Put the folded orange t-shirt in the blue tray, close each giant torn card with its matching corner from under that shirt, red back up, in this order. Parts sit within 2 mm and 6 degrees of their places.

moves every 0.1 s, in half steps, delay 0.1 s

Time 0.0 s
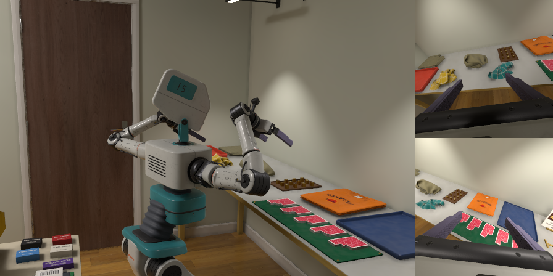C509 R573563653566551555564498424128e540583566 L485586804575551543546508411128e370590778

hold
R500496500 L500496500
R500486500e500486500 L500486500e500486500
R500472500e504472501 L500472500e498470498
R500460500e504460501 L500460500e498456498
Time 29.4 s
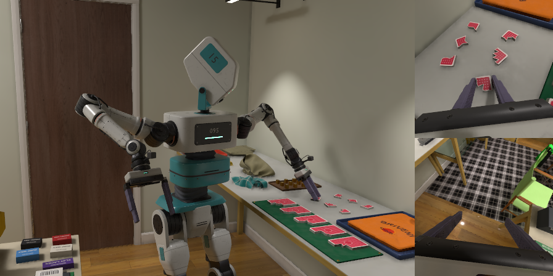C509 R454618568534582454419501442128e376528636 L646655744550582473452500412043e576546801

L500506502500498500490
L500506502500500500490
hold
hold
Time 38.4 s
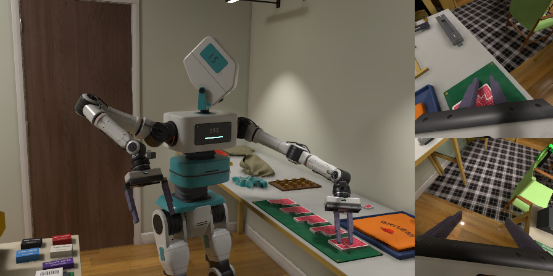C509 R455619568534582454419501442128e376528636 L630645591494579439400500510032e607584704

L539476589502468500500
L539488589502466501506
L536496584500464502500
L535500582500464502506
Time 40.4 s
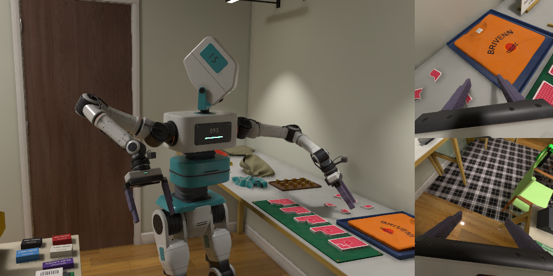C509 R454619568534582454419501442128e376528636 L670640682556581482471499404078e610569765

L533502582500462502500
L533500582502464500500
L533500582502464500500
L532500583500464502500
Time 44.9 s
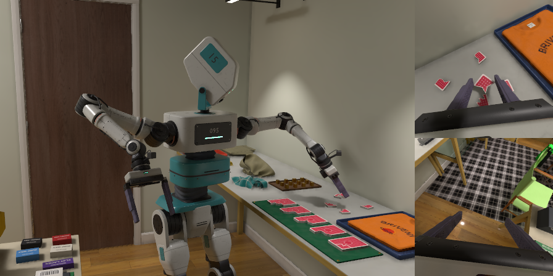C509 R455619568534582454419501442128e376528636 L670640715557582495490500400063e601554780

L462500458500536500500
L462500458500536500500
L462502458498536500500
L460502459498536500500
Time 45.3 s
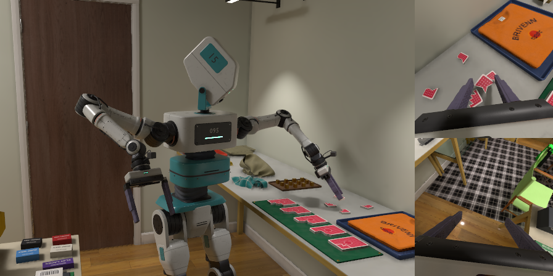C509 R454619568534582454419501442128e376528636 L662640706553582479463500407063e600552782

L460500459500538500500
L460500457500538500500
L460500457500536502500
L460500457500536502500
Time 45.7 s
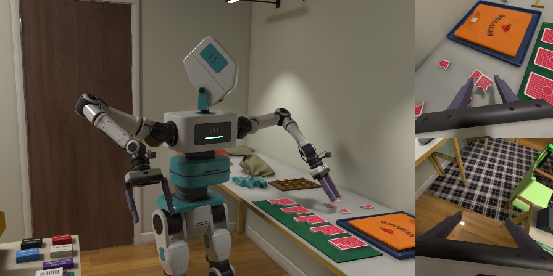C509 R454619568534582454419501442128e376528636 L653640696545582465439501421063e599550782

L458500457498538500500
L458500457498538500500
L460498457500536500500
L460500457500536500500
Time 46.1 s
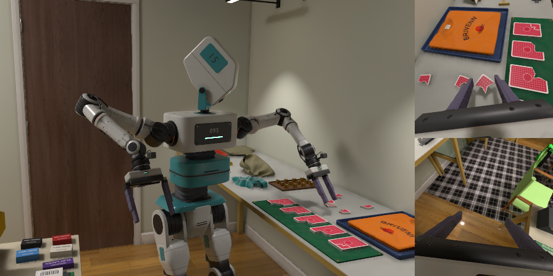C509 R454618568534582454419501442128e376528636 L644640687534582454419500441063e600551782

L459500459500538500500
L459500461500538500500
L459500459500536500500
L459502459500536500500
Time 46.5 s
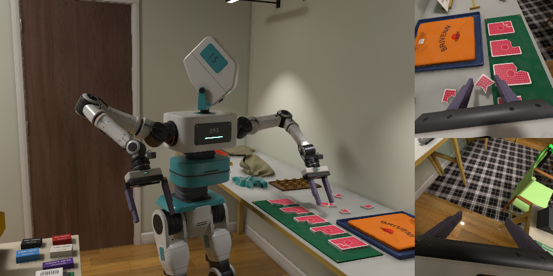C509 R454618568534582454419501442128e376528636 L635640678520582446406500466063e602554780

L460500459500538500500
L459500461500538500500
L459500461498538500500
L459500461498536500500
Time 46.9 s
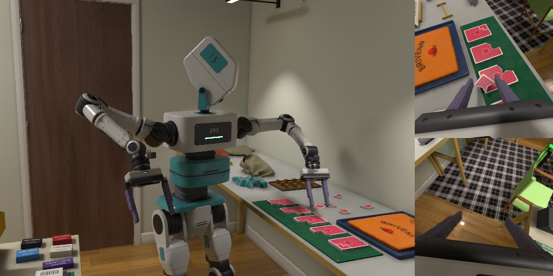C509 R455619568534582454419501442128e376528636 L627640670505582443400500490063e604558777

L459500461500536500500
L457500460500538500500
L454506458500538500500
L451518453500536500500e519540454
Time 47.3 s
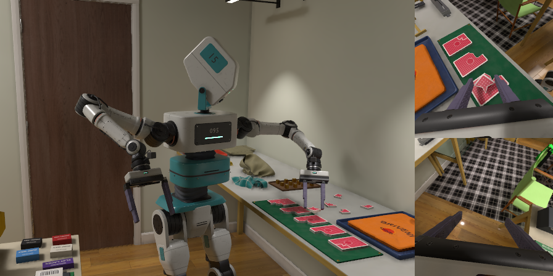C509 R454619568534582454419501442128e376528636 L618640661489582444402499518063e607566771

L448526449500532500500e519544444
L458528457500524498500
L470528471500516498500
L484516486500508500500
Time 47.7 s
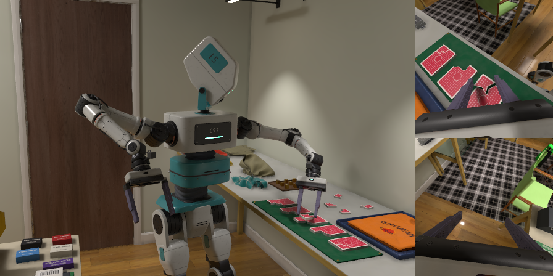C509 R455619568534582454419501442128e376528636 L607646651477582447409500540063e611577759

hold
hold
hold
hold
L500514500
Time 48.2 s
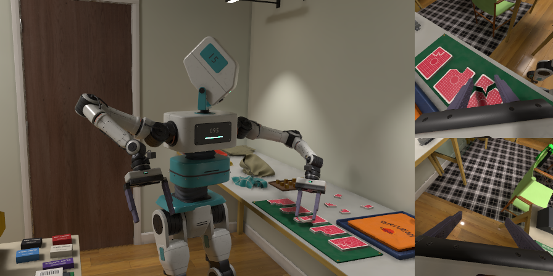C509 R454619568534582454419501442128e376528636 L606647650476582448409500541063e611577759

L500528500
L500528500
L502522500
L500514500
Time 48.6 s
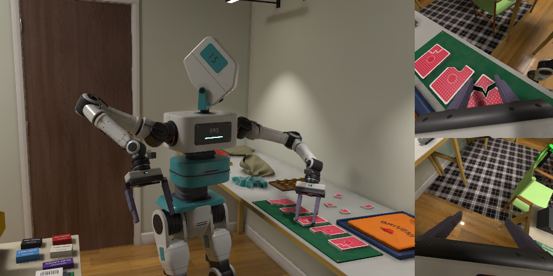C509 R455619568534582454419501442128e376528636 L607652650476582448409500541063e611579758

L500506502500500500510
L500502502500500500508
hold
hold
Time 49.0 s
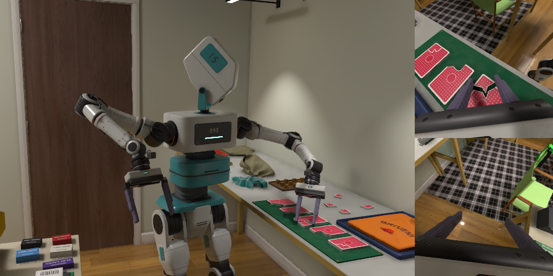C509 R454619568534582454419501442128e376528636 L607653651476582448409500541073e611579758

L500500498502500500500
L496500491509500496500
L492500484515500492496
L491500482511500495500
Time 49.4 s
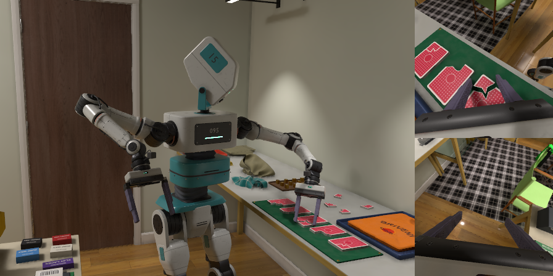C509 R454618568534582454418501442128e376528636 L606653649479585453409500541067e611581754

L495500487
L499500494
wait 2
L500500500500500500483
L500500500
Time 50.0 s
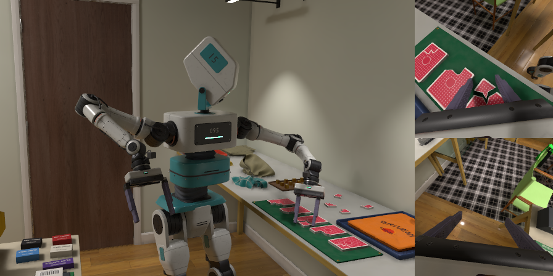C509 R455619568534582454419501442128e376528636 L605653647479587454409500541067e612582752

hold
hold
hold
hold
L501500504
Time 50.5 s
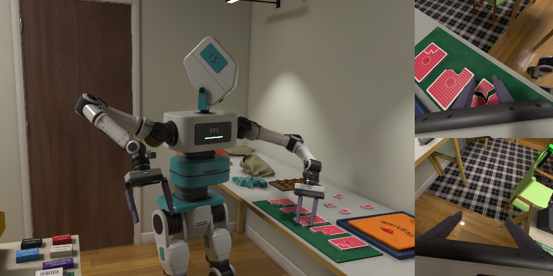C509 R455619568534582454419501442128e376528636 L605653647479587454409500541050e612582751

L504500509
L505502513
L505502513
L506502515
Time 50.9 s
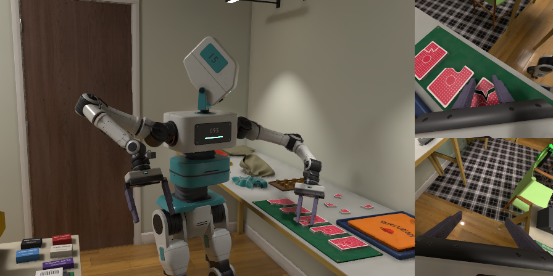C509 R454619568534582454419501442128e376528636 L606653649479586454409500541050e611581754

L508502515
L505502511502500500508
hold
hold
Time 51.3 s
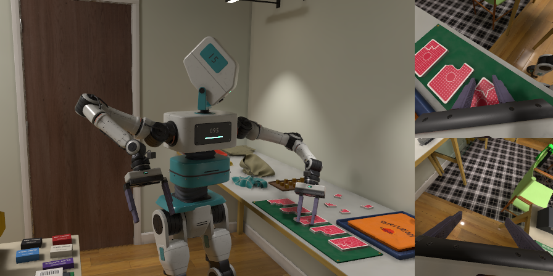C509 R454619568534582454418501442128e376528636 L607653651479586454409500541050e611580755

hold
hold
hold
L499492496
L496482491
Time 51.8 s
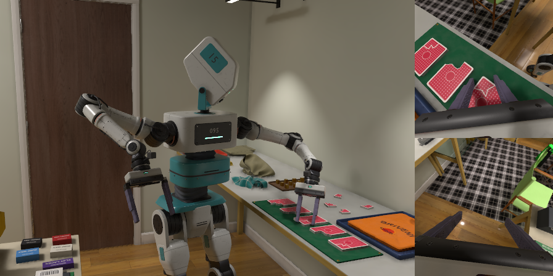C509 R455619568534582454419501442128e376528636 L607653652479587455409499541058e611580755

L495480489
hold
L500498498
hold
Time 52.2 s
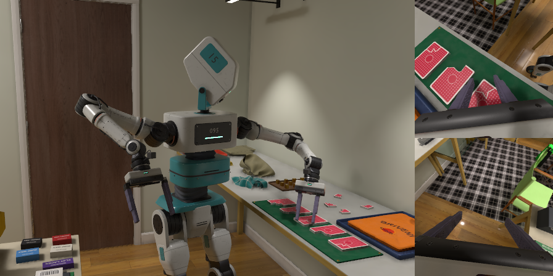C509 R455619568534582454419501442128e376528636 L606650650479587455409500541058e612580754

hold
L506482509
L514464521
L530458544501502498500
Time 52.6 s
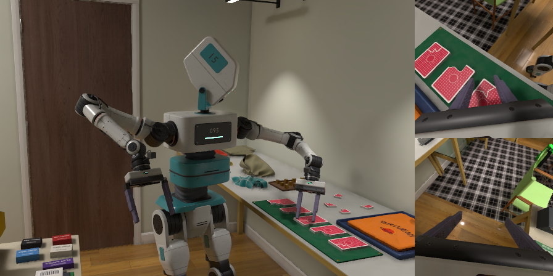C509 R455619568534582454419501442128e376528636 L608647652479587455409500541058e612577756

L544464567505506497497
L554474581507506496500
L558488588509506496500
L558496590511506495500
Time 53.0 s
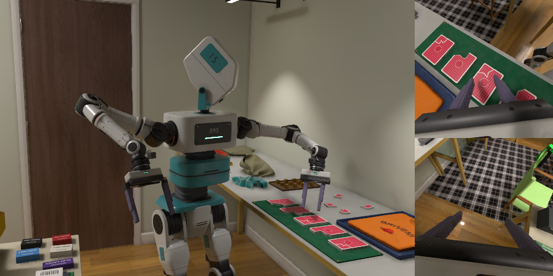C509 R455619568534582454419501442128e376528636 L619641669480589460411501545058e609569766

L558502590511508495500
L558504590511508495497
L560502590513506493495
L560502590513506493500
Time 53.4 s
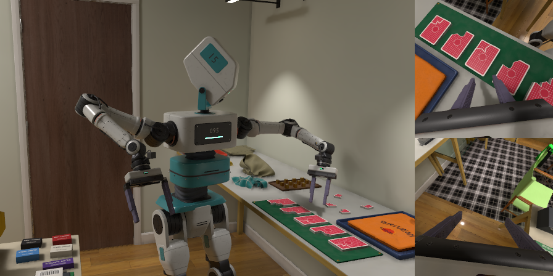C509 R455618568534582454419501442128e376528636 L632641689483593468413501549050e606562773

L558502590511508495500
L558502590511508495500
L560502590511508493500
L561502592510506491500
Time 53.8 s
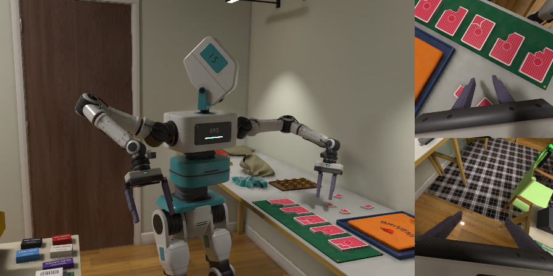C509 R455619568534582454419501442128e376528636 L645641708485596476416500555050e604559776

L559502592511506493500
L558500590513508493500
L560502588513508493500
L560502590510506491500
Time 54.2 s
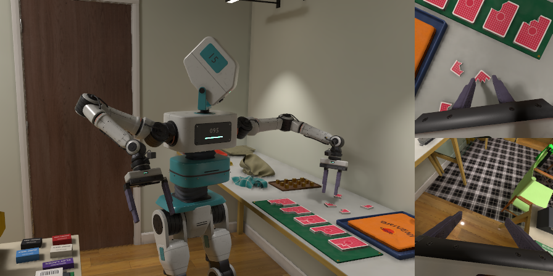C509 R454619568534582454419501442128e376528636 L658641728489598485419500559050e604558777

L558502590510506491500
L559502592511508493500
L560506588511508493500
L559518584509506494500
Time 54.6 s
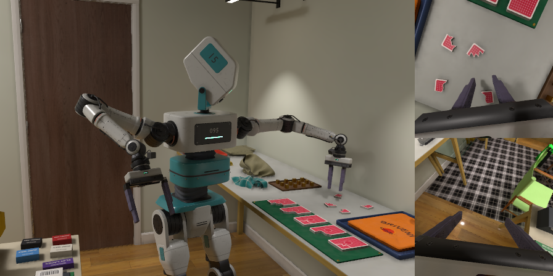C509 R454619568534582454419501442128e376528636 L671642748493599492423500563050e605560775

L553530577507504494500
L540532558505502495500
L526526537505502495500
L515514517
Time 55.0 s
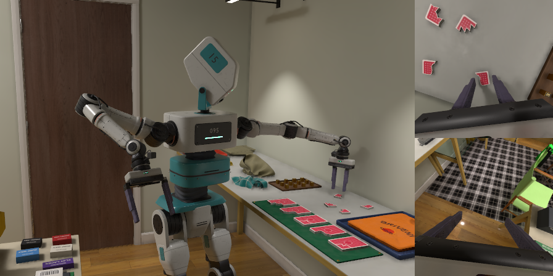C509 R455618568534582454419501442128e376528636 L679648761496600495424500565050e608568769

hold
hold
hold
L498516500500500500497
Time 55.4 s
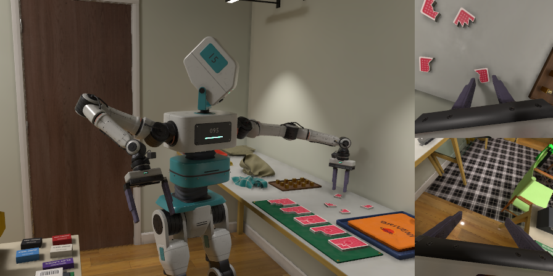C509 R454619568534582454419501442128e376528636 L680649762497600496424500565050e608568768

L498530499500500500497
L500532498
L500524500
L500518500
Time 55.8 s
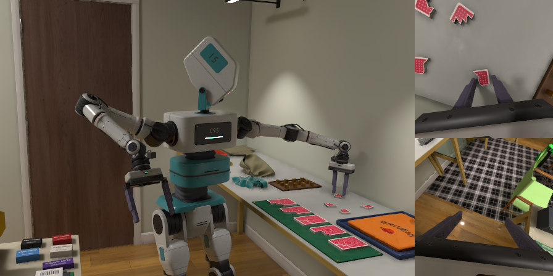C509 R455619568534582454419501442128e376528636 L680654762497600496424500565047e609570767

L500512500500500500460
L500506500500500500460
L500504500500500500490
L500504500500500500490
L502504500500500500490
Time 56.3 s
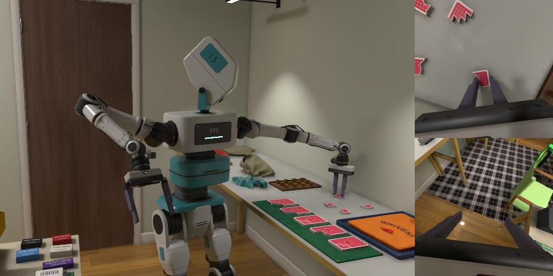C509 R454619568534582454419501442128e376528636 L680656762497600496424500565032e609571766

hold
hold
L500504498
hold
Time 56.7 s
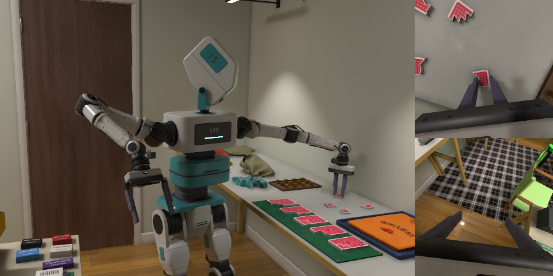C509 R454619568534582454419501442128e376528636 L680656762497600496424500565032e609572766

hold
L499482496
L495460487
L484440469500496500500
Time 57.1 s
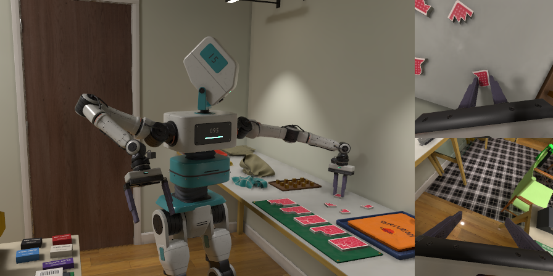C509 R455619568534582454419501442128e376528636 L680654761497600496424500565032e608569768

L471438443500490500500
L462454423498486500500
L456476410499484502500
L454492402499480502500
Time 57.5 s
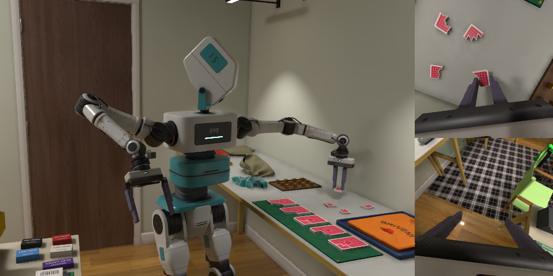C509 R454619568534582454418501442128e376528636 L673642748498600496419500559032e605560775

L454498400498478500500
L454498402498476500500
L454498402498476500500
L454500402499476502500
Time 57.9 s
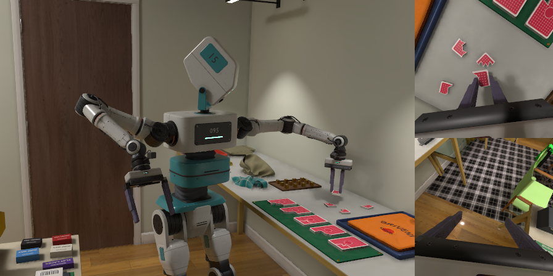C509 R454618568534582454418501442128e376528636 L663642727498600496411500545032e606562774

L454500402500476502500
L454502402500478500500e518524466
L454500402498478500500
L454500402498476500500
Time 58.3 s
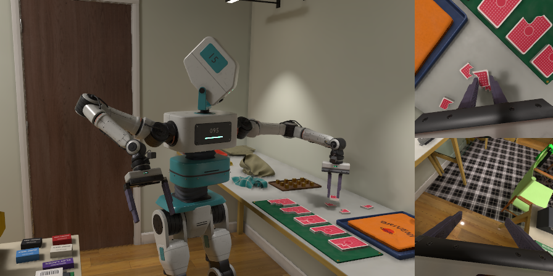C509 R455618568534582454418501442128e376528636 L654642708498600496405500531032e608566769

L453502405500476500500
L455500404500478500500
L454500402498478500500
L454500402498476500500
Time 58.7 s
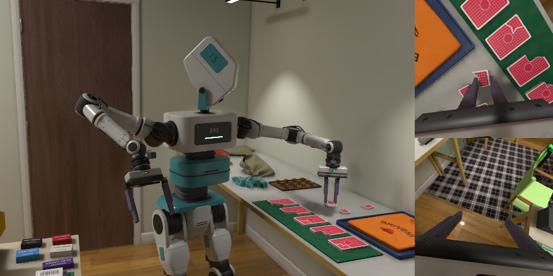C509 R454619568534582454418501442128e376528636 L643642684499600495401500512032e613575754

L455500404500476500500
L455500404500478500500
L454502402500478500500
L455502404500476500500
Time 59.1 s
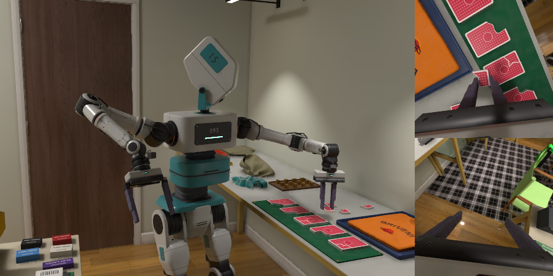C509 R454619568534582454418501442128e376528636 L633642662500600495400500494032e614581736

L455500404498476499500
L454500402498478499500
L455504404500478500500
L456516408500480500500
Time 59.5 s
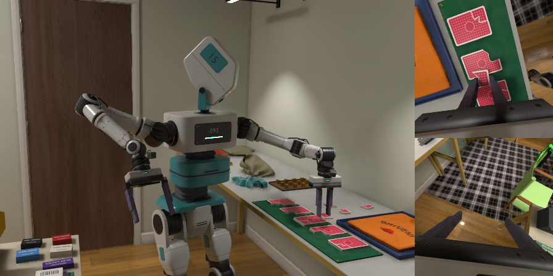C509 R454618568534582454418501442128e376528636 L622642641501600495403500477032e611584716

L460528415498484500500
L469530436498490499500
L481526457500494498500
L491516480
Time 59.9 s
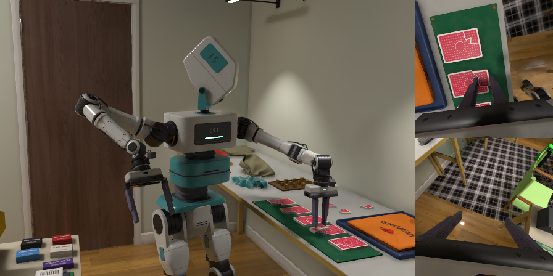C509 R454619568534582454418501442128e376528636 L615648625502600495406500466032e605586702

hold
L500500500
hold
L500502500
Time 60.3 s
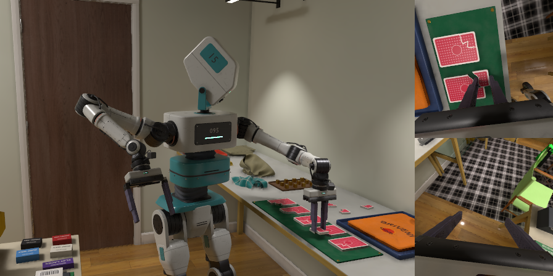C509 R455618568534582454419501442128e376528636 L614649623502600495406500466032e605587701

L500512498
L500522498
L498526500
L498522500
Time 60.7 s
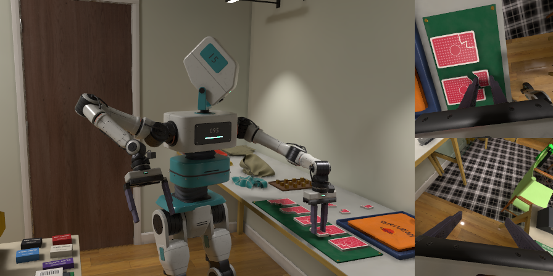C509 R454619568534582454419501442128e376528636 L614653623502600495406500466032e604588701

L500512500
L500506500500500500510
L500502500500500500508
hold
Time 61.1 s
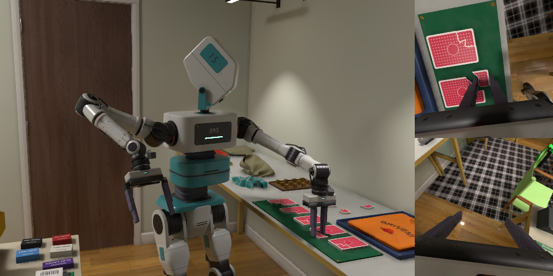C509 R454619568534582454419501442128e376528636 L614655623502600495406500466032e604589701

hold
L500498500
L500486500
L500474500498502500496
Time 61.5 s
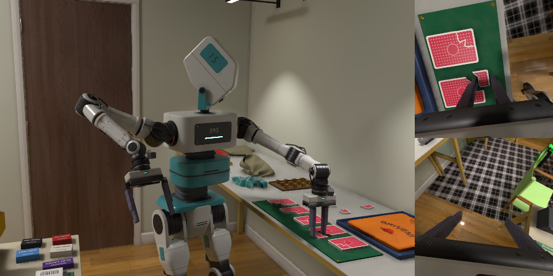C509 R455619568534582454419501442128e376528636 L614654623502600495406500466040e604588701

L500478492489512499500
L500490485481524497492
L500496484478528495500
L497496482476528496500
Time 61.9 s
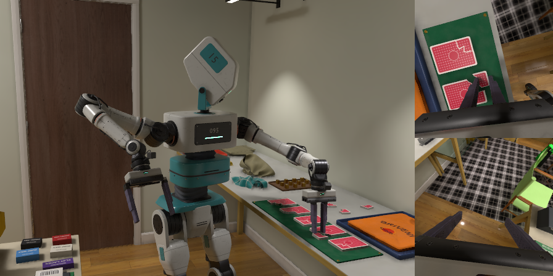C509 R455618568534582454419501442128e376528636 L614650621503599483402499480028e606589707

L496494483476528496500
L498494484477528498500
L500498484477528500500
L500502484476528502500
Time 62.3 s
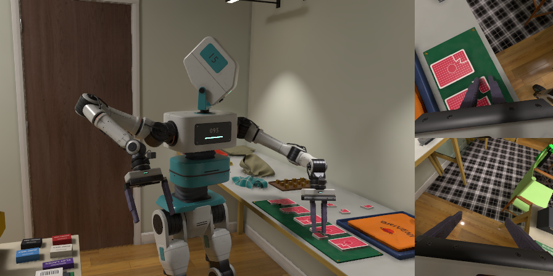C509 R454619568534582454419501442128e376528636 L613649617499594466400500502028e608591715

L497502482476528504500
L498500484476528504500
L498502484476528504500
L498504486478526504500
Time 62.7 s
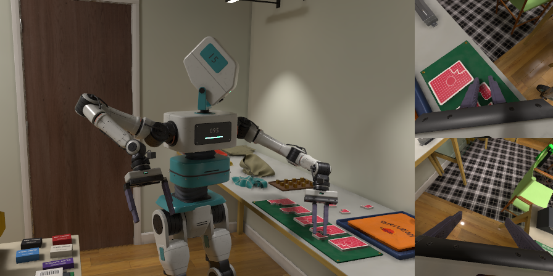C509 R454619568534582454419501442128e376528636 L613650613487586451403499523028e608593720

L498512492486516502500
L501520498
L500518502
L503510503
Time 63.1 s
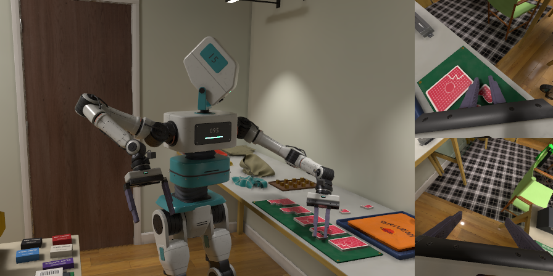C509 R454619568534582454419501442128e376528636 L613653612483583447405500530028e607595721

L509504510
L512500515
L515500517
L515500517
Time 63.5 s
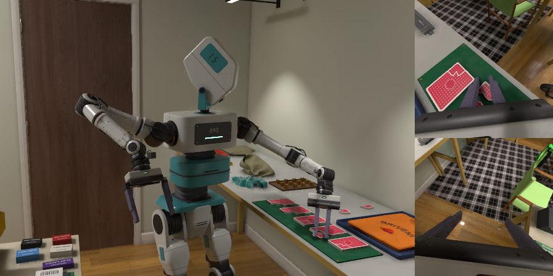C509 R454618568534582454419501442128e376528636 L615653615483583447405500530028e608595724

L513500517
L508500516
L508500515
L505500511500500500508
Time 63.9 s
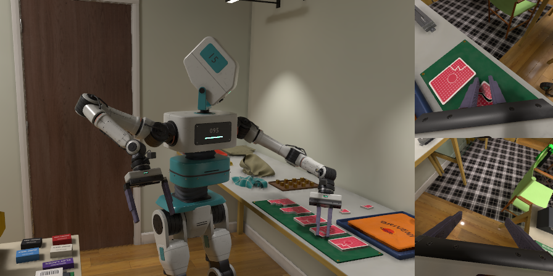C509 R454619568534582454419501442128e376528636 L617653618483583447405500530028e609595727

hold
L501502504
hold
hold
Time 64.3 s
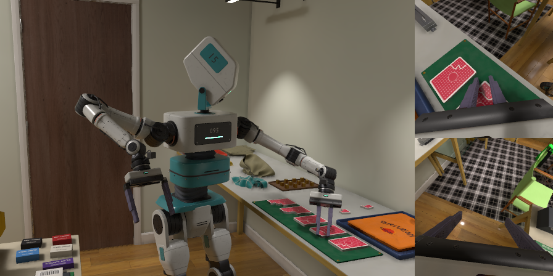C509 R454619568534582454419501442128e376528636 L618653619483583447405500530036e609594728

hold
L500498498
L496488493
L495480489
L496484491
